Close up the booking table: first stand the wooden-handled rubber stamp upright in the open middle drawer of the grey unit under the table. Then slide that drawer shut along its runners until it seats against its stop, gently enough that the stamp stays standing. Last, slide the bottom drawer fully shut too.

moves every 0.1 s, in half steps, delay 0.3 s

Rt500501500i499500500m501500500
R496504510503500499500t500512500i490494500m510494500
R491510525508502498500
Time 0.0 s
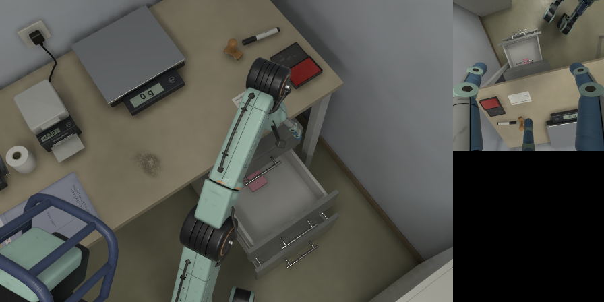C567 R506773378500600501402500520142t500418647i571541647m429541647e473751308

R482518548515504495500t500510499i491495499m509495499
R473526568521506492500t500507499i491495499m509495499
R469532582529508492500t500506500i490495500m510495500
R469534589532510494500t500505500i490494500m510494500
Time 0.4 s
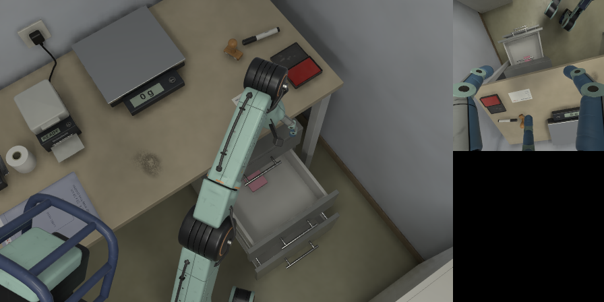C567 R504775383501600507402500522123t500430647i560535647m440535647e471750308

R468536591533512497500t500506500i489494500m511494500
R469538594533512497500t500507500i490494500m510494500
R471538593534512498500t500508500i490494500m510494500
R473540594536512499500t500509500i495497500m505497500
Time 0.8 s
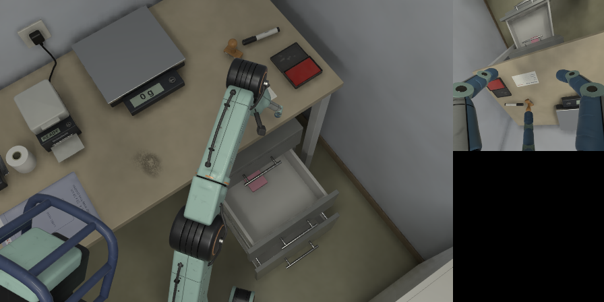C567 R497782403507596527404498529099t500438646i548528647m452528647e466748307

R473542594537512502500t500509500i496497500m504497500
R473542594536512504500t500509500i496498500m504498500
R476542594535512505500t500502500i499499500m501499500
R477542595536510506500t500507499i489494498m511494498
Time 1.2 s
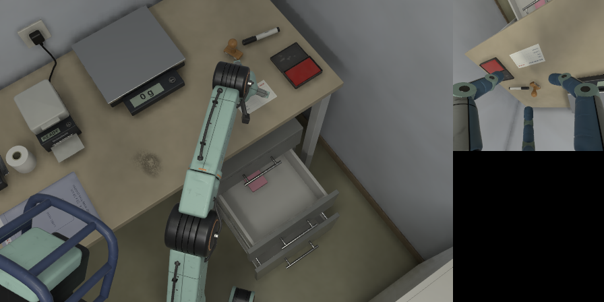C567 R491791424510586549407490537079t500449646i539523647m461523647e463750310

R480544594538510508500t500505500i499499500m501499500
R480544594537510509500
R483544594534510510500
R485542587534510510500
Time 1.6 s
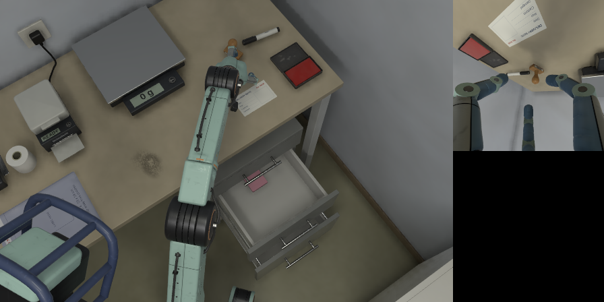C567 R486800445512572568412476540063t500457646i533519646m467519646e462755316

R489536569528508508500
R494526551520504506500
R496514528512502503500
hold
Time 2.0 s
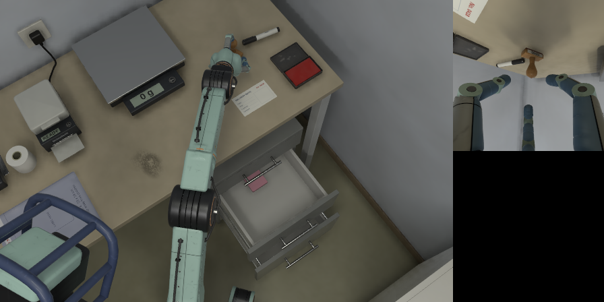C567 R482808464512556582417461539068t500458646i536521647m464521647e462765326

hold
R500500500502500501500
hold
Rt500501500i499500500m501500500
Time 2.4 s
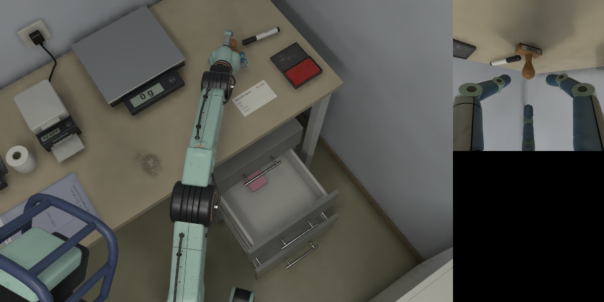C567 R482810467512552585418458538068t500458646i536521647m464521647e462768328

R502504504t500505500i496498500m504498500
R502512511
R503522518t500505500i496498500m504498500
R503530525t500505500i496498500m504497500
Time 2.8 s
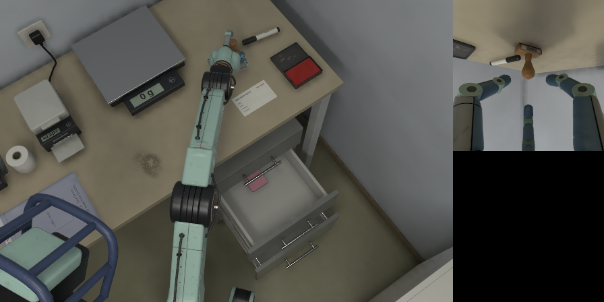C567 R482810468512551585418457538065t500460646i535520647m465520647e462768329

R504532531t500505500i496498500m504497500
R505530534t500505500i496497500m504498500
R503522528t500505500i496497500m505498500
R502516523t500505500i496498500m505498500
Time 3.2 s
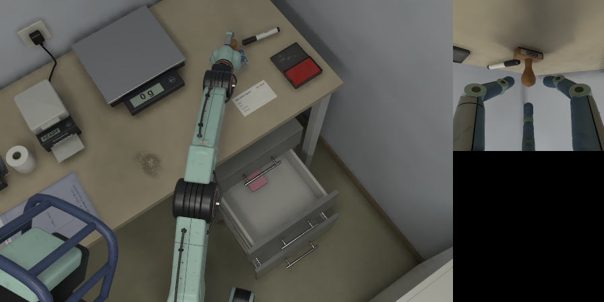C567 R483816473512552585418457538053t500466646i530518647m470517647e462776334

R503508514t500505500i495498500m504497500
R501504506t500505500i496498500m504497500
Rt500505500i496497500m504497500
Rt500505500i496497500m505498500
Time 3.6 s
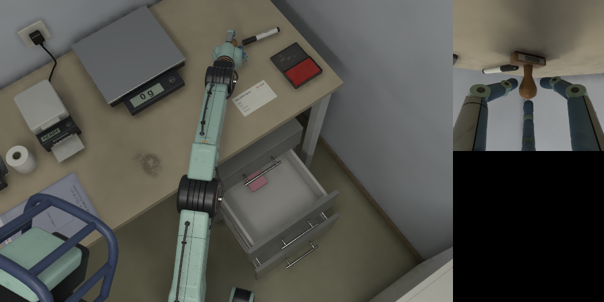C567 R483820478512552585418457538041t500473646i525515647m475515647e463785338

Rt500505500i496497500m505498500
Rt500505500i495498500m505498500
Rt500499500i499500500m504497500
Rt500501499i498499499m501499499
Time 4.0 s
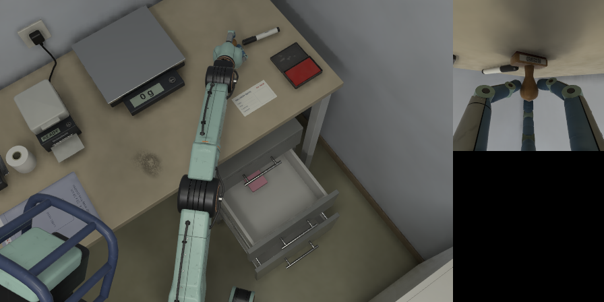C567 R483820478512551585418457538030t500479647i521512647m480512647e463785339

R499492497t500508496i490494495m509495495
R500480493t500514494i484491492m514492492
R499464487i484491492
R497450482
